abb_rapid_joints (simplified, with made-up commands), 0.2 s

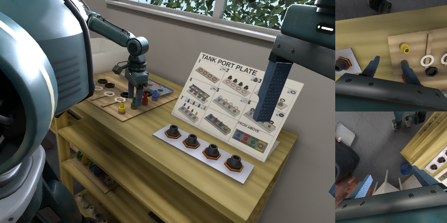R joints -18 132 36 106 -49 89 -144, 383 -291 1226, 0 0 -100, 0 100 0, 110. L joints 70 94 -87 130 80 -76 56, 293 381 945, 1 0 -100, -32 95 0, 62. Torso joints 450. Base. Camera 198 -449 1341, 24 85 -46, 97 -20 13
T_ROB_R: MoveAbsJ [-17.5,131.6,35.5,106.4,-49.0,89.1,-144.4], v10, fine, tool0;
T_ROB_R: g_MoveTo 110.0;
T_ROB_L: MoveAbsJ [70.2,94.3,-87.1,130.2,79.5,-76.0,55.9], v10, fine, tool0;
T_ROB_L: g_MoveTo 61.9;
Set_torso [450.5];
Set_base [0.0,0.0,0.0];

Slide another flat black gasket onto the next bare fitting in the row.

T_ROB_R: MoveAbsJ [-17.4,131.7,35.6,106.2,-48.9,89.2,-144.5], v10, fine, tool0;
T_ROB_L: MoveAbsJ [71.5,106.0,-90.9,131.3,80.7,-72.7,49.4], v300, fine, tool0;
Set_torso [449.2];
Set_base [-0.1,0.0,0.0];
